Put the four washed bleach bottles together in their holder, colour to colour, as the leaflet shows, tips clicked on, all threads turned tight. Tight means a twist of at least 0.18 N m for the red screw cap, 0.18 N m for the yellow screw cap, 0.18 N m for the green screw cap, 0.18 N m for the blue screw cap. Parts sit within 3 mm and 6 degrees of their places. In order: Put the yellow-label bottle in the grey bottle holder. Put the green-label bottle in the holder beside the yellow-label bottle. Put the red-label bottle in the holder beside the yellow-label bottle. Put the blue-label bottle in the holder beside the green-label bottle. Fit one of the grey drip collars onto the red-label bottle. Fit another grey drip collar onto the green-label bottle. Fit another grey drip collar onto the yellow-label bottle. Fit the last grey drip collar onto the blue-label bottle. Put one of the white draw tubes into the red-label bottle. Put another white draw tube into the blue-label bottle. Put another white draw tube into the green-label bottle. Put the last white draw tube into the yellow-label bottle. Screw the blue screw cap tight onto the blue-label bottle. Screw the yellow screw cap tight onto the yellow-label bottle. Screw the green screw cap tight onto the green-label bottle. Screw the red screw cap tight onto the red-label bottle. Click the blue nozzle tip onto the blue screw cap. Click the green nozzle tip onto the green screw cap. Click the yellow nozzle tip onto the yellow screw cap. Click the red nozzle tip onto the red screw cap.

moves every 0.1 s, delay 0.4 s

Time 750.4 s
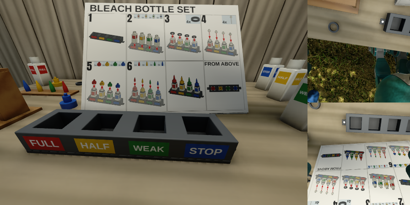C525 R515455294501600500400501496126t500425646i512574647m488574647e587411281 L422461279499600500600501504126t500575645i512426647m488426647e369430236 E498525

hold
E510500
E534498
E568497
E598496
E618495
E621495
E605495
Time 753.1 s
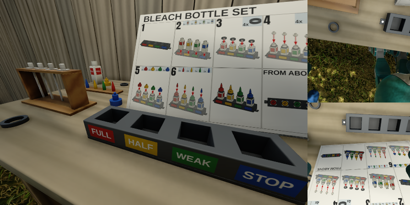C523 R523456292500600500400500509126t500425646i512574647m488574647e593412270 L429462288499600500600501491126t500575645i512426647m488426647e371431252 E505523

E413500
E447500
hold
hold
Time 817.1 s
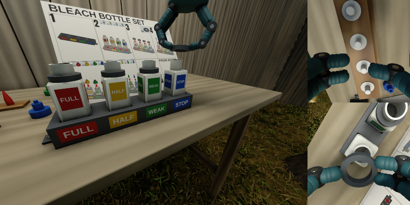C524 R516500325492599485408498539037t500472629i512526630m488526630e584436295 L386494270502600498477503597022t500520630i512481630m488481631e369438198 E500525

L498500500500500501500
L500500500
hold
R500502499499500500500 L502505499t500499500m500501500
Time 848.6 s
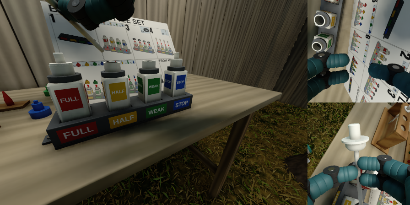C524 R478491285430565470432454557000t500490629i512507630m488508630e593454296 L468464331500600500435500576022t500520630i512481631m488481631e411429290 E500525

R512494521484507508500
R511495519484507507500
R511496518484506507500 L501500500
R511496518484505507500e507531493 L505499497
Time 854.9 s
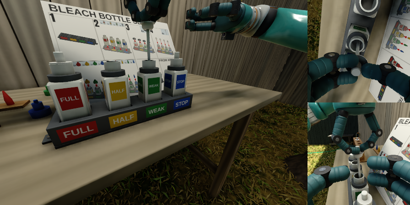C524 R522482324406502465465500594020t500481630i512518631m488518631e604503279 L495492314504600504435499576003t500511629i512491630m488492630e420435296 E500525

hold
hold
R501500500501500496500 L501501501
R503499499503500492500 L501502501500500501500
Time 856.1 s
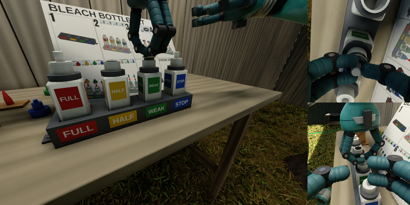C524 R527482322411530467465501594020t500481630i512518631m488518631e612490279 L495502315503600505435498576002t500511629i512492631m488492630e421437298 E500525

R510499492507500482500 L488484493t500507500i500491500m500491500
R510499492507500482500 L475483486
R509500492506499482500 L464487481499500500500
R509499492507500482500 L456492478
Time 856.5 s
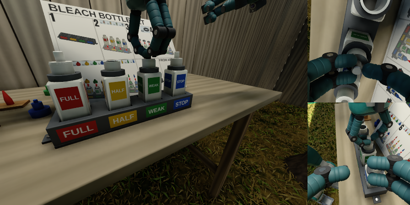C524 R532482318422555471466500594020t500481630i512518631m488518631e616480279 L495501315503600505435498576007t500513629i512489631m488490630e421436297 E500525

R510500492507500482500 L451495477498501501500
R510500492506500482500 L450496478
R509500492506500482500 L451497479
R509500492507500482500e498480502 L450498480498501500500e457501461
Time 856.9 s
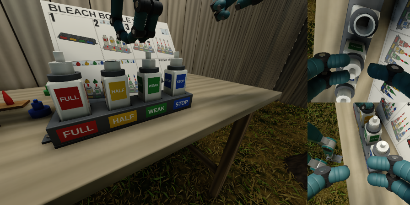C524 R537483315440577478465500594020t500481630i512518631m488518631e617471279 L483495308503600505435499576021t500519629i512481631m488482630e406434290 E500525

R509500492507500482500e499475500 L450499481e459501456
R509501492506500482500e499470498 L449499481
R510501492506500483500e498473498 L449499481499501501500
R510501492506500484500e497478499 L450500482
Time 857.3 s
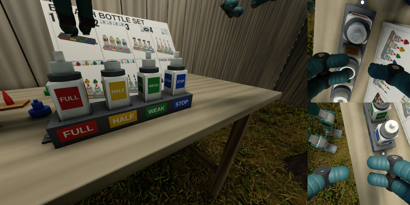C524 R542483312463592487466500594020t500481630i512518631m488518631e616463280 L462494298503600503436499577022t500520629i512481631m488481630e386434275 E500525

R510501493505500487500e498483499 L449501482
R508500494503500491500e499489499 L448500482498500501500
R505500497e500495500 L449500481
Re500498500 L450500482499501501500
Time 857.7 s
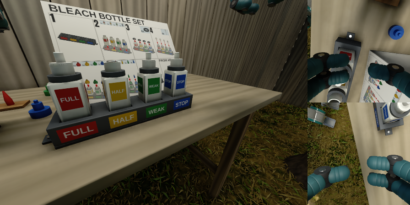C524 R547484309488599496466500594020t500481630i512518631m488518631e615452279 L440494290503600502437501578022t500520629i512481631m488481630e370437253 E500525

R500501500500500500500 L448501482499501501500
L448500483e499512448
L449500483499500501500e503511456
L453500484499501501500e505508463
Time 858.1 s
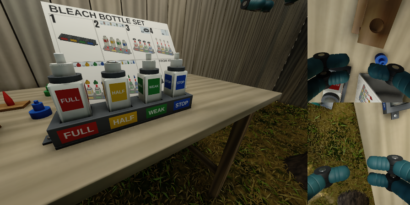C524 R550484307499600500466500594020t500481630i512518631m488518631e615449278 L418495281503600500437502578022t500520629i512481631m488481630e363442227 E500525

L464500488e504505473
L475500491e503505482
L487500496
hold
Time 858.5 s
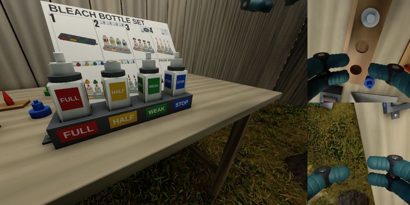C524 R550484307500600500466499594020t500481630i512518631m488518631e615449279 L394494273502600498438503578022t500520629i512481631m488481630e364445207 E500525

hold
hold
L501508500t500497500i500504500m500503500
L502518499t500498500i500501500m500501500
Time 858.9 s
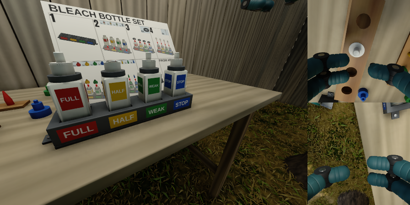C524 R550484307500600500466500594020t500481630i512518631m488518631e615449279 L387494271502600498438503579022t500520629i512481631m488481630e365447202 E500525

L502524499t500497500i500503500m500503500
L502525499499500500500i500501500m500501500
L501523500t500498500i500503500m500503500
L500518500t500497500i500505500m500505500
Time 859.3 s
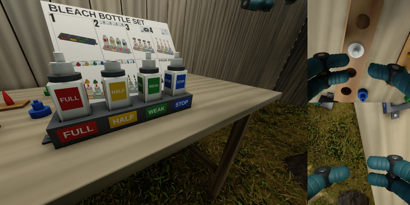C524 R550484307499600500466500594020t500481630i512518631m488518631e615449279 L387497271502600498438503579019t500518629i512482631m488482630e365446201 E500525

L500510500t500496500i500505500
Li500505500m500505500
Lt500497500
Lt500501500i500501500m500501500
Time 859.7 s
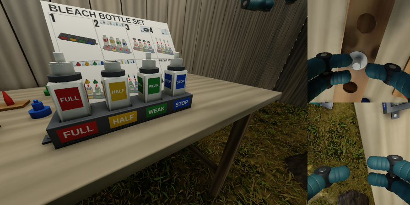C524 R550484307499600500466500594020t500481630i512518631m488518631e615449279 L388507270502600497438504579015t500516629i512485631m488485630e365445202 E500525

Lt500498499i500502499m500502499
Lt500496498i500504498m500504498
Lt500496498
Lt500500499i500500499m500500499
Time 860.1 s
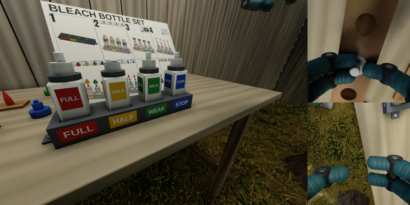C524 R550484307499600500466500594020t500481630i512518631m488518631e615449279 L388508270502600497438504579006t500512629i512490631m488490631e365445202 E500525

L500499500t500506501i500494501m500494501
L500493500t500509502i500490501m500490501e499504499
L500485501i500490501m500490501
L500477501t500505501m500494501
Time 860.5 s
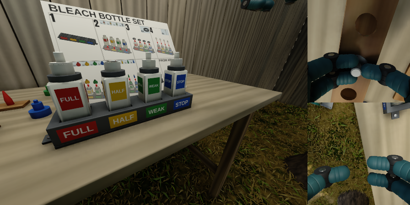C524 R550484307499600500466500594020t500481630i512518631m488518631e615449279 L388508270502600497438504579002t500510628i512492630m488492629e365445202 E500525

L500473501501500500500i500497500m500497500
L500476501
L500483500
L500491500
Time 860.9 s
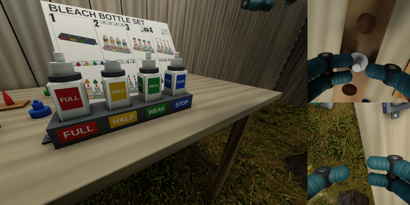C524 R550484307500600500466500594020t500481630i512518631m488518631e615449279 L388504271502600497438503579019t500519630i512483631m488482630e365446202 E500525

hold
hold
hold
L500509500t500498499i500501500
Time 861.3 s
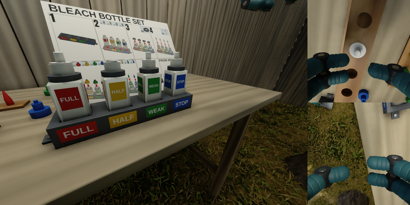C524 R550484307500600500466500594020t500481630i512518631m488518631e615449279 L388495271502600498438503579022t500520630i512481631m488481630e365446202 E500525

L500518500t500496498i500502499m500502499e500503499
L499524499499499500500t500498500i500501500m500501500e500502500
L499525499t500498500i500501500m500502500e500501499
L500522500t500499501i500503501m500502501
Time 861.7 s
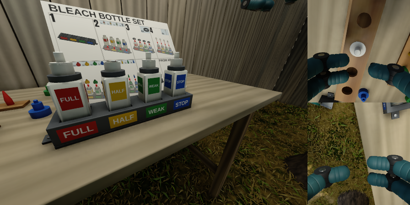C524 R550484307499600500466500594020t500481630i512518631m488518631e615449279 L388497271502600498438503579021t500519629i512481630m488481630e365445202 E500525

L500518500t500497500i500505500m500504500
L500510500t500497500i500505500m500505500
Lt500497500i500505500m500505500
Lt500497500i500505500m500505500
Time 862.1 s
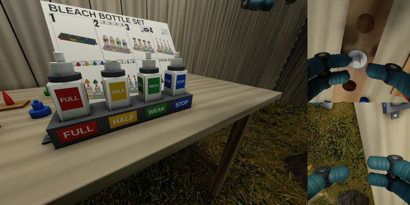C524 R550484307499600500466499594020t500481630i512518631m488518631e615449279 L388506271502600497438504578017t500517629i512483631m488483630e365446202 E500525

hold
Lt500500501i500500501m500500501
Lt500500499i500501499m500501499
Lt500499499i500502499m500502499
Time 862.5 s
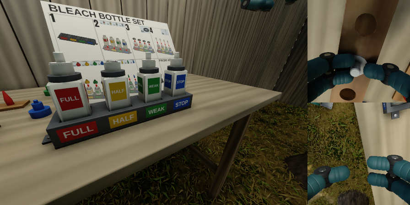C524 R550484307499600500466499594020t500481630i512518631m488518631e615449279 L388508271502600497438504578008t500514629i512489630m488488630e365446202 E500525

Lt500501500i500499500m500499500
L500499500t500505501i500494500m500495500
L500493500t500508502i500491501m500492501
L500485501m500493500
L500477501
L500472501i500498500
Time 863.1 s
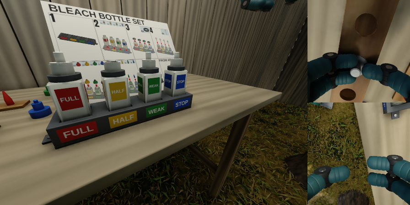C524 R550484307499600500466500594020t500481630i512518631m488518631e615449279 L388508271502600497438504578006t500513628i512490630m488489630e365446202 E500525

L499476501e498503500
L499483500
L500491500500500500500
hold
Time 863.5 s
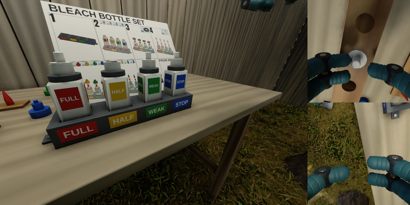C524 R550484307500600500466500594020t500481630i512518631m488518631e615449279 L388501271502600497438503578021t500520630i512482631m488482630e365445202 E500525

hold
hold
L500509500t500497499i500501500
L500518499t500495498i500503499m500502499
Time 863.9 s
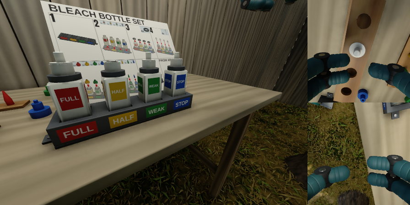C524 R550484307500600500466500594020t500481630i512518631m488518631e615449279 L387495271502600497437503578022t500520630i512481631m488482630e365446202 E500525

L500523499t500498499i500501499m500500501
L500525499501499500500t500498499i500502499m500502500
L500523499t500497501i500504501m500504501e501501498
L500517500i500504501m500505500e499504499
